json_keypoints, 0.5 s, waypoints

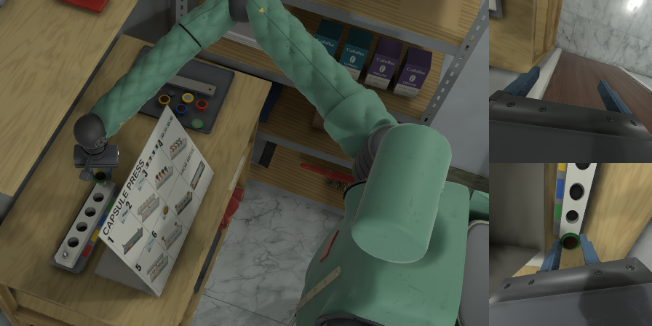R 776 -240 120, 0 0 -100, 94 33 0, 36. L 887 232 207, 0 0 -100, 0 100 0, 110. Base. Camera 287 568 1635, 7 -54 -84, -96 -27 10
{"right": {"points": [777.0, -240.3, 240.5, 750.2, -249.7, 120.6, 802.8, -231.0, 120.4]}, "left": {"points": [887.7, 231.5, 326.9, 887.4, 296.7, 207.0, 887.3, 166.7, 206.8]}, "base": [0.0, 0.0, 0.000]}

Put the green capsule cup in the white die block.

{"right": {"points": [776.6, -210.7, 237.7, 754.4, -226.4, 117.7, 799.3, -196.0, 117.7]}, "left": {"points": [887.8, 231.8, 328.2, 887.6, 297.1, 208.4, 887.5, 167.1, 208.1]}, "base": [0.2, 0.0, 0.000]}
